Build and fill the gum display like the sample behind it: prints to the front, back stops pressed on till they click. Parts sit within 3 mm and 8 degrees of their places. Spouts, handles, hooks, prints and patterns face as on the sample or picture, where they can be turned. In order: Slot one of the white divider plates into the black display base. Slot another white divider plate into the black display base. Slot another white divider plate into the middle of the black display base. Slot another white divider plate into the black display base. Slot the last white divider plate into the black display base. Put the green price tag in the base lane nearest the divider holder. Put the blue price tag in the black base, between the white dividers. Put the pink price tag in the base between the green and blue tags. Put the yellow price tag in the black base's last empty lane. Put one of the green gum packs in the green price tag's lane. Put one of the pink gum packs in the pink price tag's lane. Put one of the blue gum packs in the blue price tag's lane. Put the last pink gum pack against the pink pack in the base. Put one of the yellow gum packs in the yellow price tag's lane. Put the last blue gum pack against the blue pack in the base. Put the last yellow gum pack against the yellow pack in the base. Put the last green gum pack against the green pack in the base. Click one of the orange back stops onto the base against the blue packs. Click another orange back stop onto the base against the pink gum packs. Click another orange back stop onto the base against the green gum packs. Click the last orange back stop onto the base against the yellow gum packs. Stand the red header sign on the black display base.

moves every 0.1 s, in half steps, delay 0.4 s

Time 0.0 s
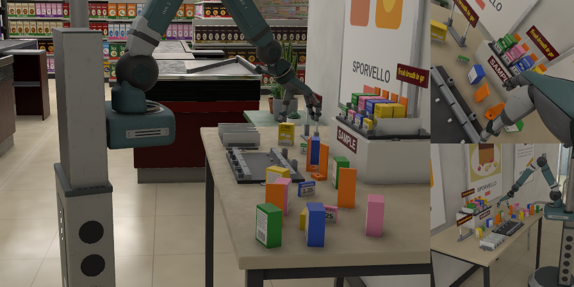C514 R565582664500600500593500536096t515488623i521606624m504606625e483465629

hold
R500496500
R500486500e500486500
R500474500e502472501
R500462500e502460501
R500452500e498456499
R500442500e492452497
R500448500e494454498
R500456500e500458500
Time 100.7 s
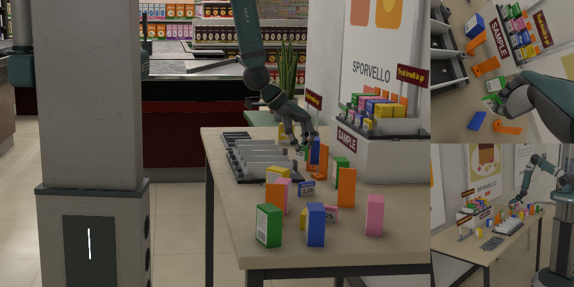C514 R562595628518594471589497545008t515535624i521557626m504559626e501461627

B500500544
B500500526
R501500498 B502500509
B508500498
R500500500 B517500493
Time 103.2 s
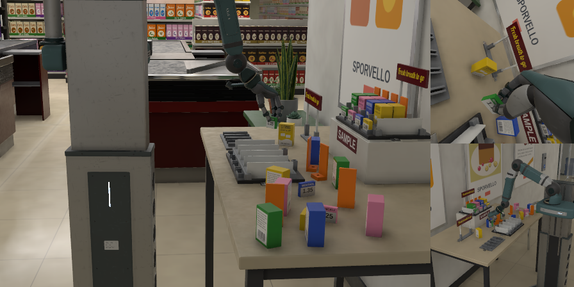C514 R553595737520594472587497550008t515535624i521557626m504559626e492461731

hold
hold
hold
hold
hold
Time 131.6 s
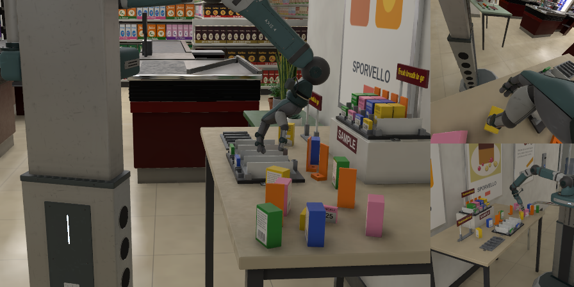C514 R542592609485586451451536579060t515510624i521584625m504584625e498483627

R535502458481570471500
R533502457484572470500
R532504456488572468500
R532506456491572467500
R531506453493572467500
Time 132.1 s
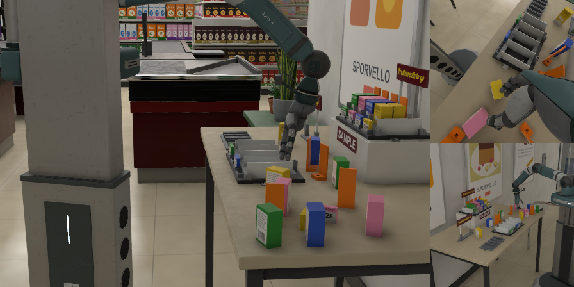C514 R551592598472579445517560578060t515509624i521584625m504585625e496480621

R531506453496572466500
R527506453500572464500
R525508452503570463500
R523510451506568463500
R522514450508568459500
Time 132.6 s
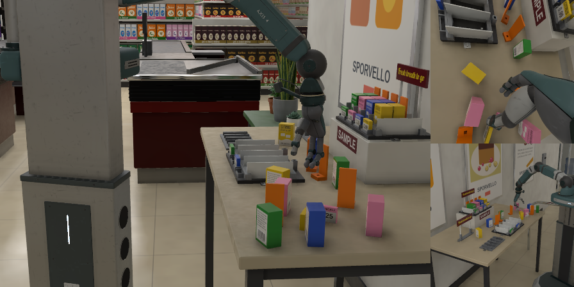C514 R560593587463585462576551541060t515509624i521584625m504585625e494479615

R522518450510568459500
R519524450513564458500
R515540455512558460500
R511554462512546464500
R506558477507526478500
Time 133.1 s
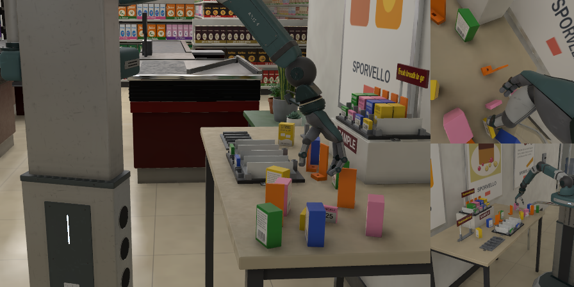C514 R566596576476596485597522491060t515509624i521584625m504585625e491479608

R501550491503510492500
R498530499
hold
hold
hold
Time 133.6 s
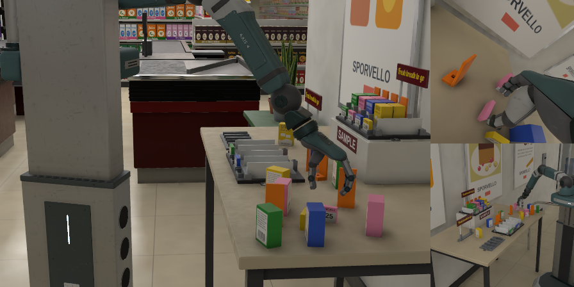C514 R571608567501600500589499454060t515509624i521584625m504585625e492490604

hold
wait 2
R500516500
R500530500497498501500
R497536501
R500530500
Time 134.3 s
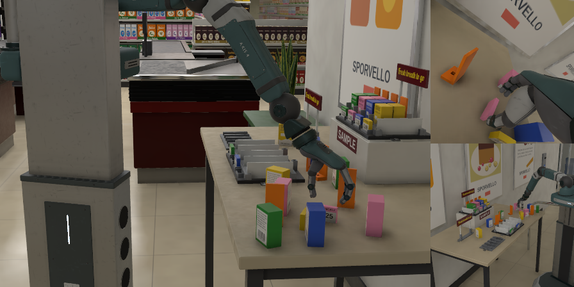C514 R571610567501600500589499454060t515509624i521584625m504585625e492491604

R499520502
hold
R500500500
R500498500500500500500
hold
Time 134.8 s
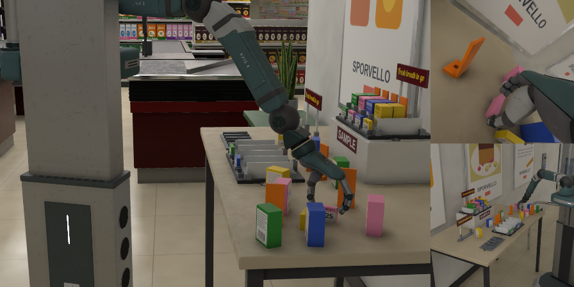C514 R570618567501600499589499455060t515509624i521584625m504585625e492498603

hold
Rt500506500i500495500m500495500
hold
Ri500495500m500495500
Rt500504500i500495500m500495500
Rt500504500i500495500m500495500
Ri500495500m500495500
Rt500501500i501500500m500499500
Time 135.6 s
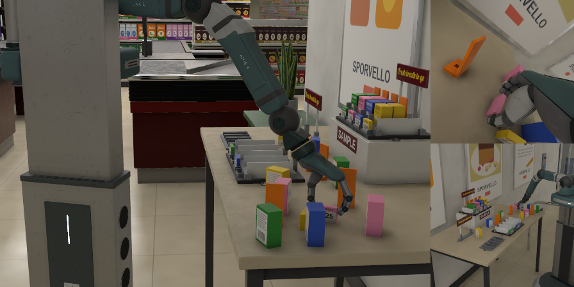C514 R570618567501600499589499455051t515514625i521580625m504580626e492498603

Rt500505499i500498500m500499499
Rt500506499
Rt500507499i500497499m500497499
R500488500
R500468500t500505500
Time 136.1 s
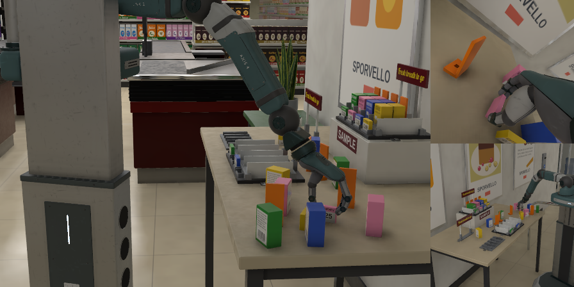C514 R570618567501600499589499455047t515515625i521576625m504577626e492498603

R500440500m501496499
R498414499
R486406507
R461418522
R437438537
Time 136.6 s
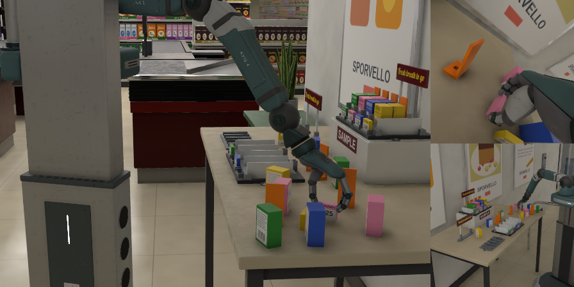C514 R570613567501600499589499455044t515517624i521574625m504578625e492492604

R419460547
R410476553
R407488553
R404494554
R404500554501498503500
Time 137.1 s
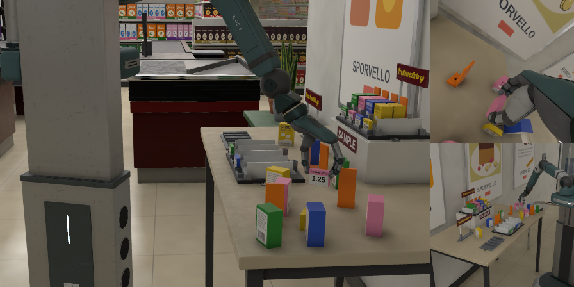C514 R558592573502600499589498455044t515517625i521574625m504578625e486468607

R405506552
R405510552
R406518551
R407526549
R425544541
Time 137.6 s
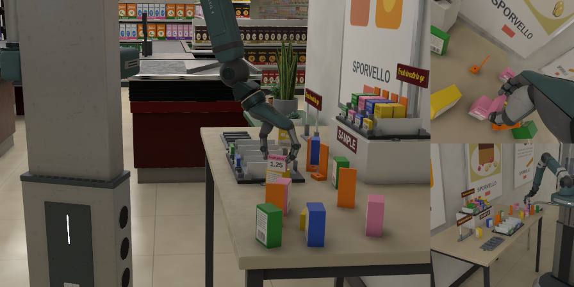C514 R533591587501600499590498455044t515517625i521574625m504578625e480455610

R451568527
R474576514
R491564503
R497538501
R500516500
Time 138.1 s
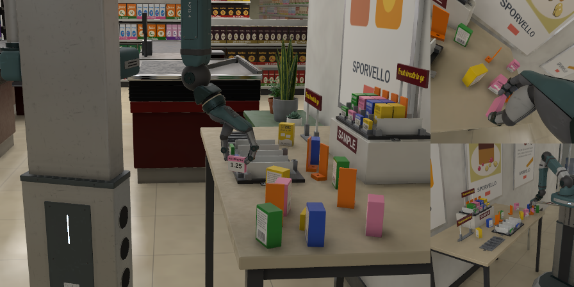C514 R512601598501600499590499456044t515517625i521574625m504578625e483460609

hold
hold
hold
hold
hold
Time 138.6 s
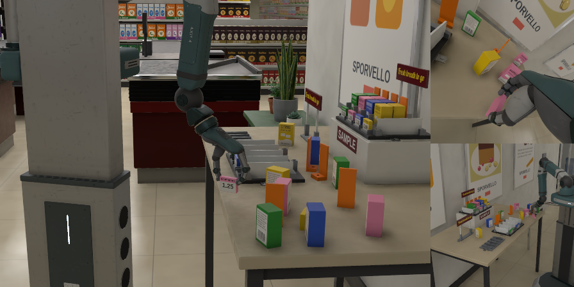C514 R511610599500600499590499456044t515517625i521574625m504578625e487470607

B506500494
B517500485
B530499473
B542499462
B551498454
R500500500 B558497448
B563497443
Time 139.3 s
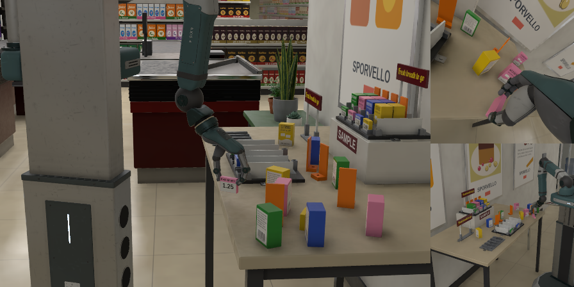C514 R511610601500600499588499452044t515517625i521574625m504578625e488469610

B565497443
R500500500 B566497442
B564497443
B558497448
B550498455
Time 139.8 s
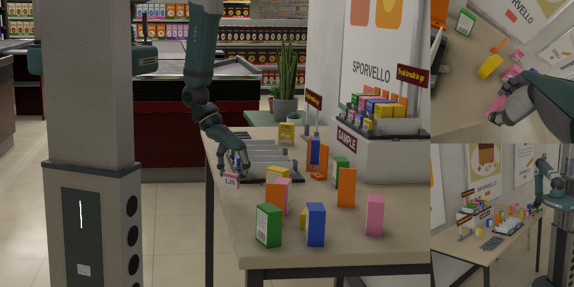C514 R514610612500600499577499436044t515517625i521574625m504578625e493469626

B540498465
B529499474
B517499485
R500500500
hold
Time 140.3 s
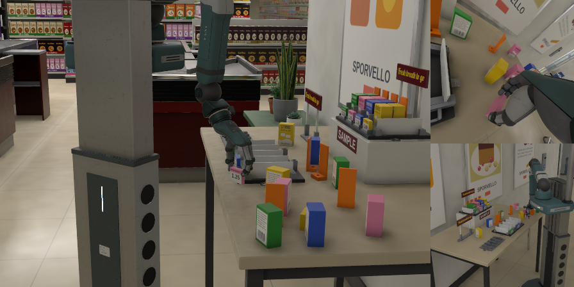C514 R519610621500600499565499424044t515517625i521574625m504578625e500469639

hold
hold
hold
R506512502503498502500
R511522502505498503500
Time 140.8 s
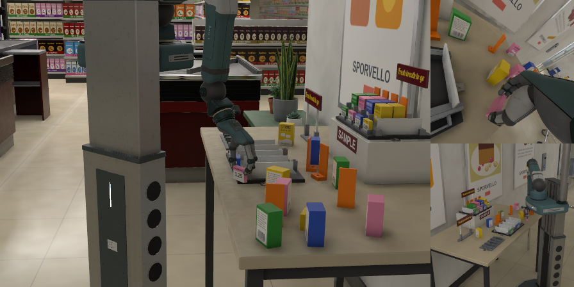C514 R520610623500600499562499422044t515517625i521574625m504578625e501469641

R509518501503498502500
hold
hold
R499498502
hold
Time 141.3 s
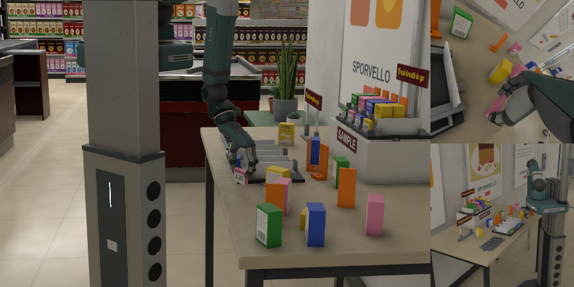C514 R521613623498600501563502422044t515517625i521574625m504578625e503472640

hold
hold
R500500500
hold
hold
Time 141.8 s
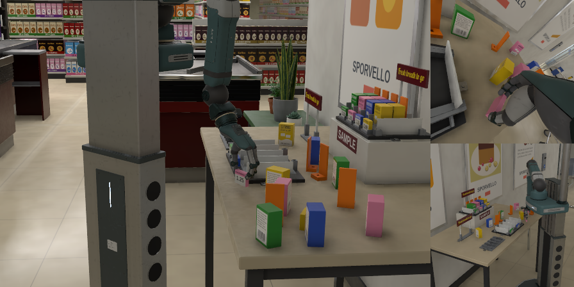C514 R521613623498600501563502422044t515517625i521574625m504578625e503472641

R500502500
R499506497
R499512497
R498518499
R500522500
R500522500
hold
R500504500
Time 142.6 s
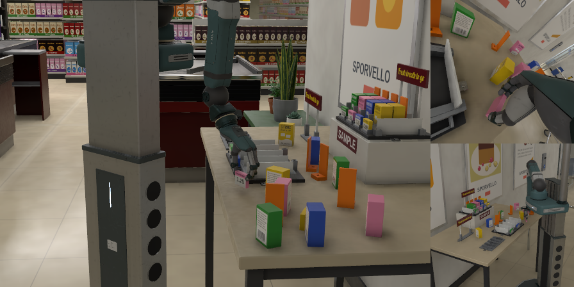C514 R521616623498600501563502422044t515517625i521574625m504578625e503474640

R500502500
hold
hold
hold
hold
hold
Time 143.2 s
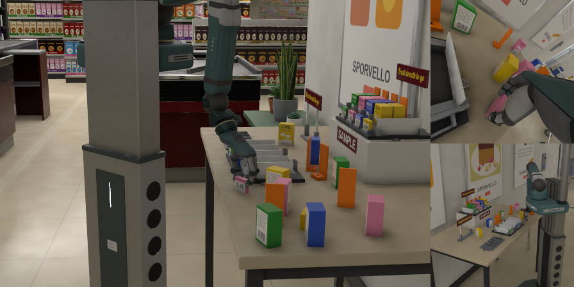C514 R521618623498600501563502422044t515517625i521574624m504577625e504477639

Rt500503499m500498500
Rt500501500m500499500
Rt500498500i500502500m500502500
Rt500496500i500505500m500504500
Rt500492500i500509501m500508500
Rt500493500m500506500
Rt500496500i500505500m500503500
Ri500502500
R500488500
R500470500i500501500
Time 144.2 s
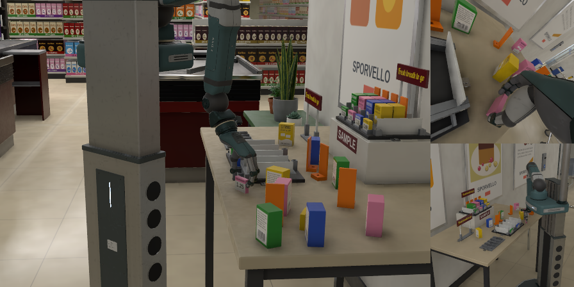C514 R521619623498600501563502422056t515511625i521580625m504583625e504477639

R501446503499498502500
R506424506499494502500
R516420516492484504500
R534432528486466507500
R540456534483460511500
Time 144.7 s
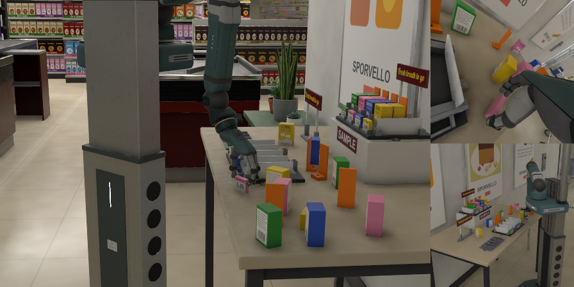C514 R521614623498600501563502422061t515509624i522584625m504585625e503471641

R535478530484466509500
R523494520491478503500
hold
R503500502500498500500
hold
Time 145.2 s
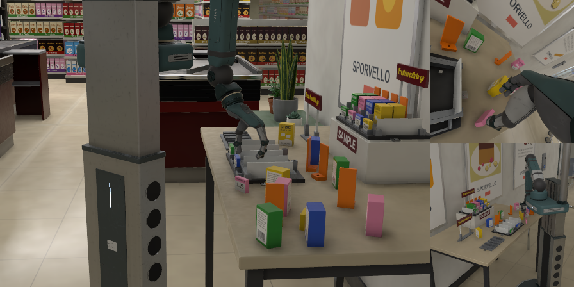C514 R528598629493599488581498442061t515509624i522584625m504585625e504457651

hold
B498500502
B493500509
B485500518
B476500524
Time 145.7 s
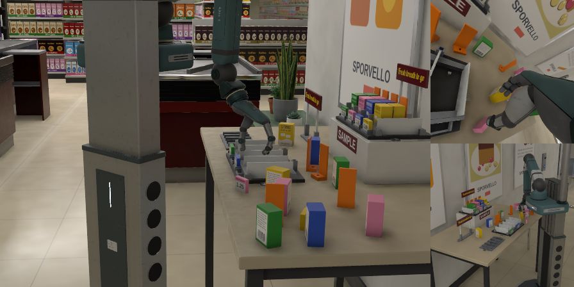C514 R530597630493599486584498445061t515509624i522584625m504585625e505457652

R498500499 B468500529
B461499536
B454499546
B448499553
R498500499 B444498561
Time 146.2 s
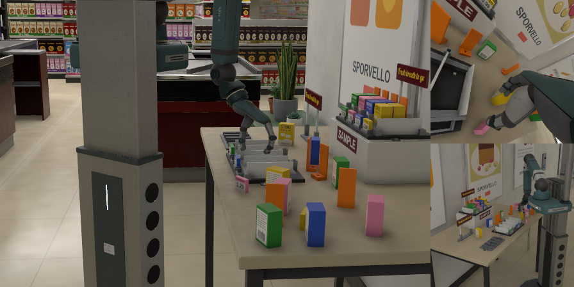C514 R529597630495599485589498455061t515509624i522584625m504585625e503457650

R500500500 B439497569
B436497573
R502500501 B433497576
B432496580
B431496583
